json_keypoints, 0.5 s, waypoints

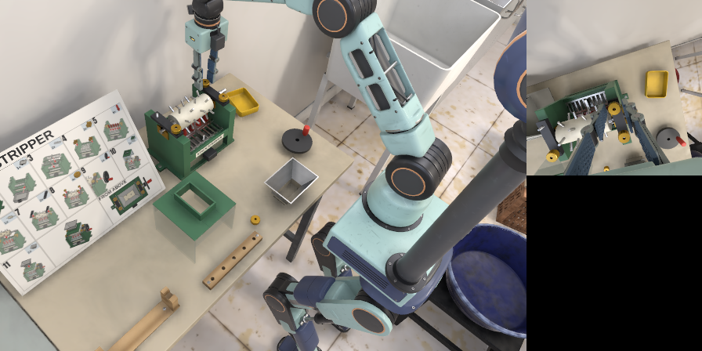R 634 23 948, 1 1 -100, -4 -100 -1, 34. Base. Camera -7 683 1749, 31 -52 -80, -75 -64 13
{"arm": {"points": [633.8, 22.1, 1068.0, 635.5, 49.9, 948.2, 633.3, -4.2, 947.9]}, "base": [0.0, 0.0, 0.000]}

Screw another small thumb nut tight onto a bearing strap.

{"arm": {"points": [634.7, 22.1, 1068.0, 610.7, 36.1, 948.2, 658.0, 9.7, 947.9]}, "base": [0.1, 0.0, 0.000]}
